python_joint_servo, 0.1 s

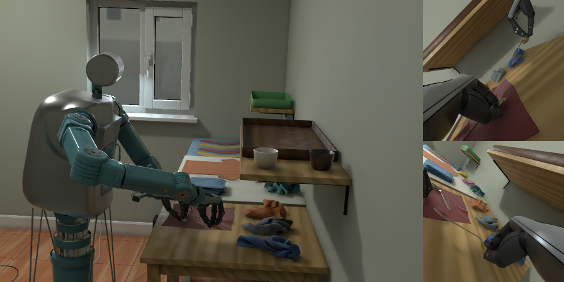R joints 80 70 -84 95 114 -28 -36, 568 -301 93, 16 24 -96, 74 62 28, 0, tips 15 35 124, 20 48 124, 4 49 124. L joints 47 3 -88 104 -29 -98 84, 440 -72 24, 45 -2 -89, -89 0 -45, 0, tips 15 -39 124, 21 -52 125, 4 -54 124. Torso joints 223. Base. Camera 613 -1930 710, -4 98 -21, 100 4 4
right.servo_j([1.388, 1.217, -1.473, 1.653, 1.996, -0.484, -0.633])
right.gripper.move(0.000)
right.move_thumb(0.015, 0.035, 0.124)
right.move_index(0.020, 0.048, 0.124)
right.move_middle(0.004, 0.049, 0.124)
left.servo_j([0.819, 0.047, -1.541, 1.817, -0.505, -1.711, 1.461])
left.gripper.move(0.000)
left.move_thumb(0.015, -0.039, 0.124)
left.move_index(0.021, -0.052, 0.125)
left.move_middle(0.004, -0.054, 0.124)
torso.move(0.223)
base.move(0.000, 0.000, 0.000)

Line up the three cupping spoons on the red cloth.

right.move_thumb(0.015, 0.046, 0.121)
right.move_index(0.020, 0.041, 0.121)
right.move_middle(0.005, 0.045, 0.122)
left.servo_j([0.818, 0.047, -1.542, 1.819, -0.505, -1.714, 1.460])
left.move_thumb(0.016, -0.041, 0.124)
left.move_index(0.021, -0.050, 0.125)
left.move_middle(0.004, -0.053, 0.124)
